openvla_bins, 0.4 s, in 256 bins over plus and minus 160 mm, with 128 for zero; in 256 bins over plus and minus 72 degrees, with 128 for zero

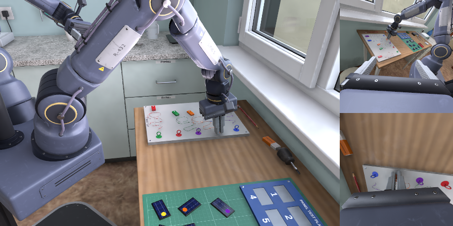R 166 56 856, 14 82 56, -94 28 -17, 5. L -277 -269 956, 72 62 -32, -51 16 -84, 110. Camera 500, 0 -86 -50

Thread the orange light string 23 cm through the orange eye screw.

129 129 125 128 128 128 0 128 128 128 128 128 128 255
